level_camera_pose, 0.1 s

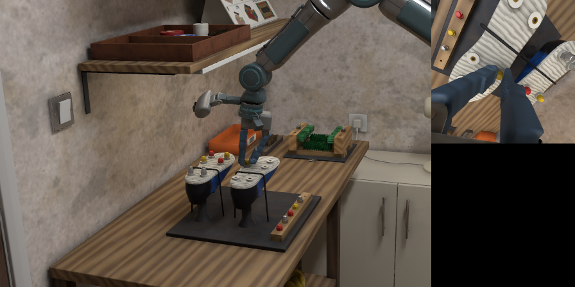R 54 568 1712, -16 99 5, -99 -16 5, 12. Camera 1557, -1 29 96, 100 5 0
R514642678484599505401484505012

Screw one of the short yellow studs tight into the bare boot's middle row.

R514643679485599507418483555009
